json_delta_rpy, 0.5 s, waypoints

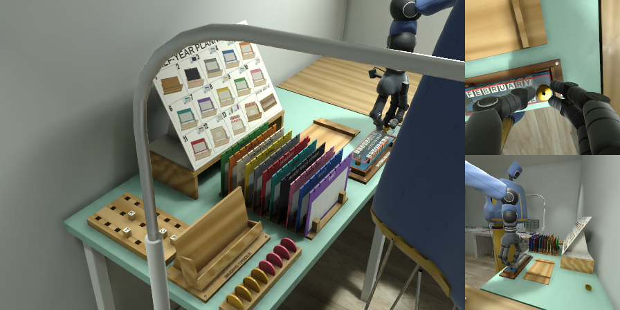R 608 -392 78, 0 1 -100, 9 -100 -1, 22, tips 0 -23 176, 15 22 177, -15 21 177. Base. Camera -278 716 856, 71 -44 -56, -53 -85 0

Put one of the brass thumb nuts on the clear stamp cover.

{"arm": {"position": {"x": -2.0, "y": -0.7, "z": -3.4}, "rotation": {"roll": 0.0, "pitch": -0.3, "yaw": 31.9}, "grip": 0.05, "thumb": {"thumb_x": 0.0, "thumb_y": 10.5, "thumb_z": -3.2}, "index": {"index_x": 0.0, "index_y": -10.2, "index_z": -1.9}, "middle": {"middle_x": 0.0, "middle_y": -10.3, "middle_z": -2.0}}}
